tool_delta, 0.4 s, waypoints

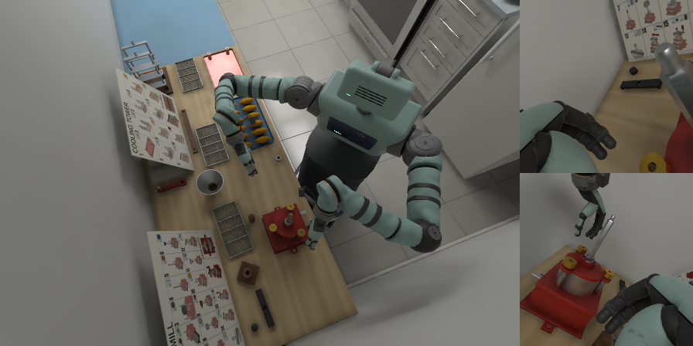R -48 868 388, 32 94 -15, 18 -21 -96, 32, tips 12 17 104, 18 62 105, 3 62 106. L 137 874 145, -9 100 2, 18 0 98, 36, tips 13 -15 105, 18 -64 105, 3 -63 105. Base. Camera 1047, -3 92 39, 100 3 0

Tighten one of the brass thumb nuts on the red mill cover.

R480467484494506507501t500500500i499500500m500500500 L517507505501491475501t500500500i500500500m500500500 B500500500
